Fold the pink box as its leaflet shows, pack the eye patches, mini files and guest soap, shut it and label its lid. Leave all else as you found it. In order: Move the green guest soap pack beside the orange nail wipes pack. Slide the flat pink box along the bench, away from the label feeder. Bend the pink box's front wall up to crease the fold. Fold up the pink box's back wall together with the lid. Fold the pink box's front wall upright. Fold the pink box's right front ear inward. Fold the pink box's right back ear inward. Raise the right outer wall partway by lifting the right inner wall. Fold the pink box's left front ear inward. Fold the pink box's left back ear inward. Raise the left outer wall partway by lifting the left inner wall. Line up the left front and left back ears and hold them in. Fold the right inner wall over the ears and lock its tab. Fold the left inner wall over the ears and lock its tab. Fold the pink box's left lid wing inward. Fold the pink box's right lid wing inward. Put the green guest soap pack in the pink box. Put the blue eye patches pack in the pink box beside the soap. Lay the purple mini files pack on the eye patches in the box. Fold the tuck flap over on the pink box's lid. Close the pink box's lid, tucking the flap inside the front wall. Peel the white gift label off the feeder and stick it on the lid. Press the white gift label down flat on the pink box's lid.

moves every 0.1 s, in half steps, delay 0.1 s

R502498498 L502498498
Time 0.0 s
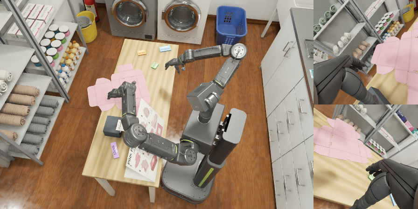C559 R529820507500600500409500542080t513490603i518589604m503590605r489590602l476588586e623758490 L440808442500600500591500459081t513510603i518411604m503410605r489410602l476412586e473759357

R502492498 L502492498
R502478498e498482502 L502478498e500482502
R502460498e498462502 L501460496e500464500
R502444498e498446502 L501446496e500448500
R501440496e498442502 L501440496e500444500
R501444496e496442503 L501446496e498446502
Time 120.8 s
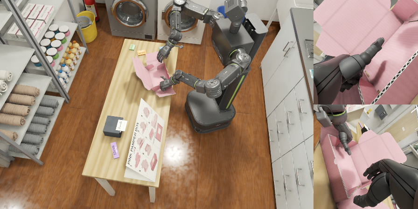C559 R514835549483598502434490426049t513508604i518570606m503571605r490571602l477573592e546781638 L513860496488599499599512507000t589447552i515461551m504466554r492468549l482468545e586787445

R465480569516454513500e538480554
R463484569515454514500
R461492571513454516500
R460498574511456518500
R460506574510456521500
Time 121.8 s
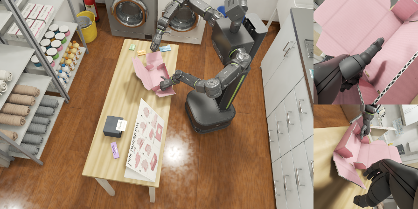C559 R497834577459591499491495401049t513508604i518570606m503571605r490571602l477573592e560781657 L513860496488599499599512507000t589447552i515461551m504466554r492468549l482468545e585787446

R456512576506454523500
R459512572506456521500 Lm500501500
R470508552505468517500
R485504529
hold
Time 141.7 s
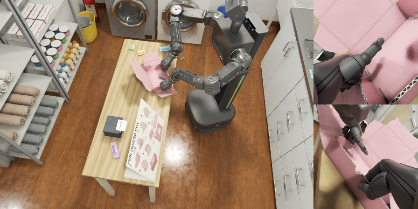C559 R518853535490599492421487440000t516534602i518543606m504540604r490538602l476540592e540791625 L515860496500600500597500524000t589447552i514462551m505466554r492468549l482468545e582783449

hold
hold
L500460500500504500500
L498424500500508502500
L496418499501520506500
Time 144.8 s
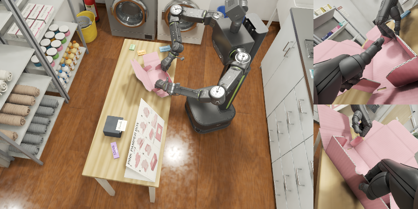C559 R519853535490599492421487440000t516534602i518543606m504540604r490538602l476540592e540791625 L507851494484597520562526426000t589447552i514462551m505466554r492468549l482468545e593798439

L522520508e505496495
L526518510e511498492
L526518510e511498492
L524518508e507502495
L521516507m500500499
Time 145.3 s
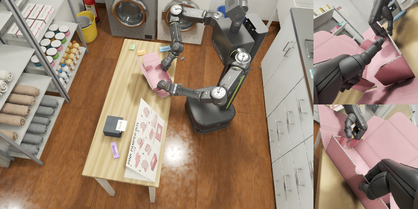C559 R519853535490599492421487440000t516534602i518543606m504540604r490538602l476540592e540791625 L511854496483597520562526426000t589447552i514462551m505466554r492468549l482468545e595798438

L519516507m500500499
L517516505r500501500
L513512504
Lr501501501
L502506500r501500501
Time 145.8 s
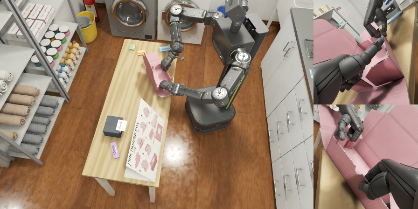C559 R519853535490599492421487440000t516534602i518543606m504540604r490538602l476540592e540791625 L514856497483596520561526426000t589447552i514462551m504466554r492469549l482468545e597798437

Lr500499501
Lr500498501
Lr499497500
hold
hold
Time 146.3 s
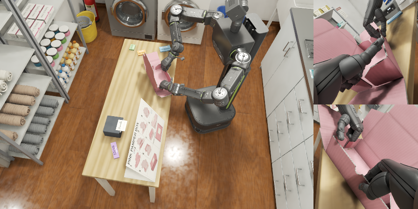C559 R519853535490599492421487440000t516534602i518543606m504540604r490538602l476540592e540791625 L515857497483596520561526426000t589447552i514462551m504466554r492467549l482468545e597798437

R502514500 L502504500r499501500
L506504501r500502500
R504512499 L509504503r500504501
L511504504r501504501
R504510501 Lr502503500
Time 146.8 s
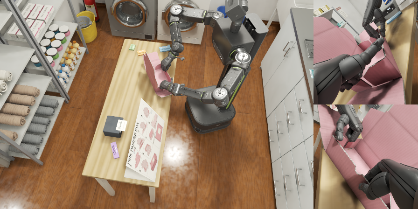C559 R519853535490599492421487440000t516534602i518543606m504540604r490538602l476540592e540791625 L515857497483597520562526426000t589447552i514462551m504466554r491470550l482468545e597798436

Lr502500499
Lr501497498
Lr499494499
Lr498494500
Lr497495501
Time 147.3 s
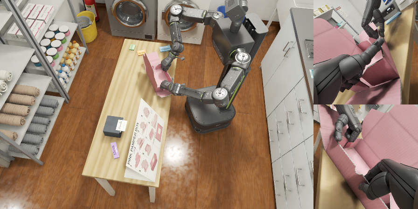C559 R519853535490599492421487440000t516534602i518543606m504540604r490538602l476540592e540791625 L516857497483597520562526426000t589447552i514462551m504466554r492467548l482468545e598797436

Lr498499501
Lr498503502
Lr500506501
Lr501507499
L502500500500508502500r504507497
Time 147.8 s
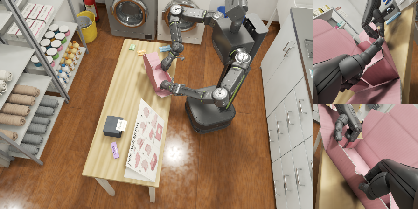C559 R519853535490599492421487440000t516534602i518543606m504540604r490538602l476540592e540791625 L516857497483597520562526426000t589447552i514462551m504466554r490468550l482468546e598797436

L502502498499518506500r505505497
L501502496497526509500r504501498
L501502494498532511500r501495500
L501502496497526509500r497493503
Lr495493504
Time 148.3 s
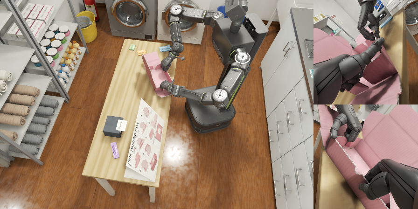C559 R519853535490599492421487440000t516534602i518543606m504540604r490538602l476540592e540791625 L516857497482596521549528418000t589447552i514462551m504466554r495470547l482468545e598801436

Lr495492503
Lr496494503
Lr498499502
Lr500507500
Lr504508497
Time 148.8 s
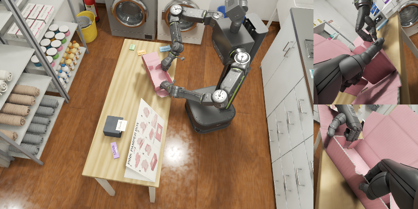C559 R519853535490599492421487440000t516534602i518543606m504540604r490538602l476540592e540791625 L516857496481596522545528415000t589447552i514462551m504466554r488462552l482468546e598803437

L493486497502502500500r505508496
L481466493503504504500r506507496
L460454491505510507500r507504495
L441454486508514511500r501499499e462506529
L445468487510512509500r497496501
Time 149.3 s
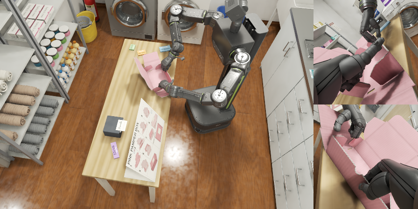C559 R519853535490599492421487440000t516534602i518543606m504540604r490538602l476540592e540791625 L512853495480595524542531414000t589447552i514462551m505466553r497473546l482468545e597803438

L464482492507508507500r495496503
hold
hold
L500498500
hold
hold
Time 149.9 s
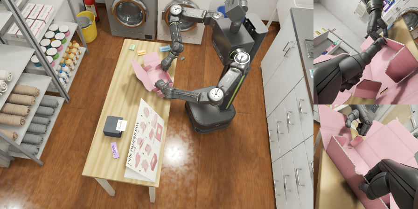C559 R519853535490599492421487440000t516534602i518543606m504540604r490538602l476540592e540791625 L507849494478593529536535414000t589447552i514462551m504466554r492469549l482468545e593805441

L500506500
L500516500
L506522501
L513524504
L521520507
L526518508
